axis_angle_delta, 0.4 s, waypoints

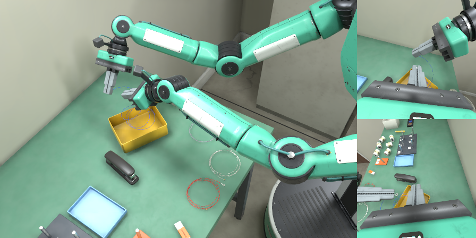R 838 -357 234, 45 54 -71, 76 -65 -1, 2. L 783 -313 239, 63 -60 -50, -69 -72 0, 1. Camera 785 484 1053, -13 -62 -78, -96 27 -6

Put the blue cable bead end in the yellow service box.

right position: 1.0 -0.2 -11.0; rotation: -0.83 0.54 0.14 1.7; gripper: 0.0
left position: 0.1 0.5 -11.0; rotation: -0.66 -0.75 -0.11 2.9; gripper: 0.0
